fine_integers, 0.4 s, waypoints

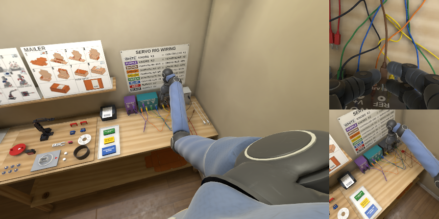R 861 -565 131, -1 0 -100, 26 96 0, 7, tips 0 -16 177, 15 13 178, -15 13 178. Base. Head -34 45. Camera 126 -51 944, 59 -39 -71, -55 -83 0
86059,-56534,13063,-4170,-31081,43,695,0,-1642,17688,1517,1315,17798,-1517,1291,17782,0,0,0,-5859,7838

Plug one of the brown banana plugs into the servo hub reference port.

88150,-57068,10768,-4292,-31189,-28,0,0,-701,17267,1517,593,17526,-1517,652,17525,1,5,6,-5837,7837
